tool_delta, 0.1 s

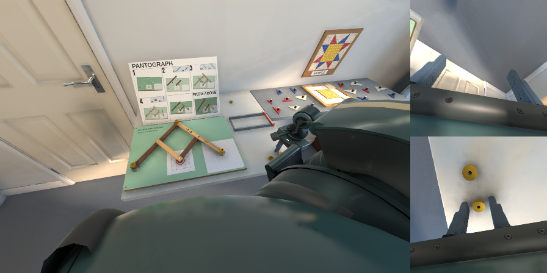R 335 521 357, 0 100 0, -42 0 91, 36. L -531 204 24, 0 100 0, -82 0 -57, 110. Base. Head -35 49. Camera 533, 0 75 66, 100 0 0

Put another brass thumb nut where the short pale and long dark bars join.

R500500499500500499464 B500500500
